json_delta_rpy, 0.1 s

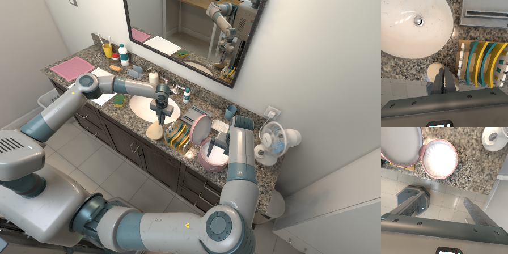R 509 -513 253, 0 0 -100, 0 -100 0, 128. L 660 -89 90, -1 5 -100, 10 -99 -5, 5. Base. Camera 77 -474 984, 58 19 -80, 44 -89 10

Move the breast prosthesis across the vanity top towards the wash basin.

{"left": {"position": {"x": -0.4, "y": 2.3, "z": 4.6}, "rotation": {"roll": 1.1, "pitch": 0.1, "yaw": 0.0}}}
